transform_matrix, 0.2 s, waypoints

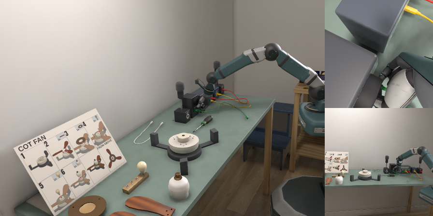R 740 7 33, 55 49 -67, -25 -67 -70, 0, tips 17 35 106, 19 55 108, 6 45 63. Base. Camera 464 1680 746, 27 -89 -37, -96 -25 -10
matrix: 0.795 -0.254 0.551 0.740 -0.556 -0.668 0.495 0.007 0.242 -0.700 -0.672 0.033; gripper: 0.000; thumb: 0.017 0.035 0.106; index: 0.019 0.055 0.108; middle: 0.006 0.045 0.063
base: 0.000 0.000 0.000

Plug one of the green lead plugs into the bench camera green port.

matrix: 0.794 -0.255 0.552 0.746 -0.558 -0.667 0.494 0.004 0.242 -0.700 -0.672 0.034; thumb: 0.023 0.058 0.090; index: 0.025 0.033 0.089
